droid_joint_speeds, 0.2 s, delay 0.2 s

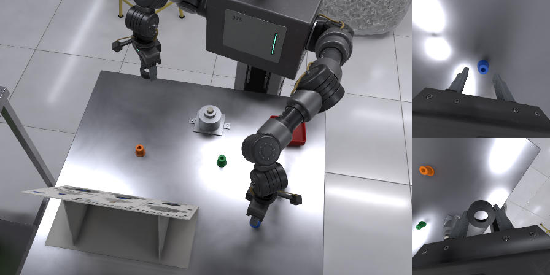R joints 148 34 -124 124 -67 40 -151, 413 -255 168, 0 0 -100, -59 -81 0, 53. L joints 116 4 -144 50 -66 52 -139, 682 236 66, 0 0 -100, 100 -4 0, 55. Torso joints 630. Camera 1204 272 1218, -51 -20 -84, -41 91 2

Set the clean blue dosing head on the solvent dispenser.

[0.00, -0.01, 0.01, 0.00, 0.00, 0.00, 0.01, 0.62, 0.00, 0.01, 0.00, 0.00, 0.00, 0.00, 0.00, 0.50, 0.000]
